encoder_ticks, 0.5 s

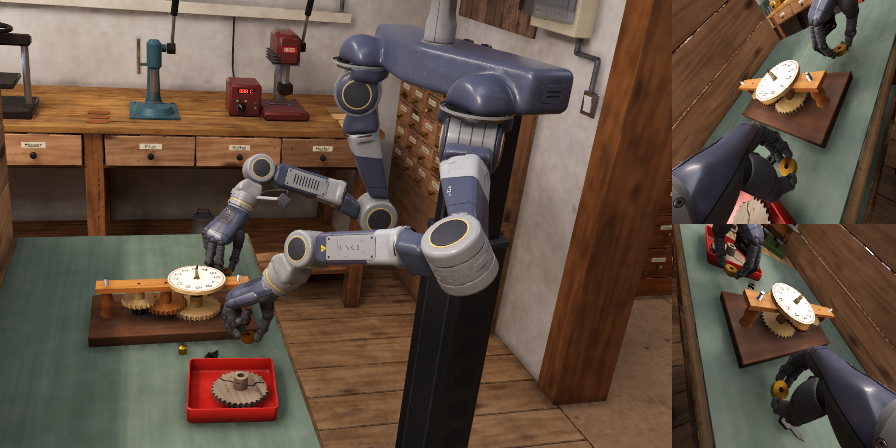R joints 32 -10 -16 115 23 -79 -44, 382 -196 55, 0 -1 -100, 88 47 0, 20, tips 15 30 124, 24 66 125, 6 64 125, -10 41 61, -21 40 55. L joints 50 71 -118 104 45 -35 28, 431 84 60, 0 0 -100, -68 73 0, 21, tips 15 -30 124, 24 -65 125, 6 -66 125, -10 -40 60, -21 -39 55. Torso joints 693. Base. Camera 870 1187 777, -44 -81 -38, -89 45 9
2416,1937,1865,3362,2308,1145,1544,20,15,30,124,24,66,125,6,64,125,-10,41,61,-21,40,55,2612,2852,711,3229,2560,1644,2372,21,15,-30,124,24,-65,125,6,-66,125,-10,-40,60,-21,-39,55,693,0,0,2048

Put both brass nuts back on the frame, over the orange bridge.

2367,2211,1822,3346,2387,936,1681,5,16,43,121,23,58,123,6,57,122,-10,42,57,-21,41,52,2521,2899,875,3367,2520,1361,2653,6,17,-44,120,23,-59,124,6,-59,123,-9,-41,57,-21,-40,52,693,0,0,2048
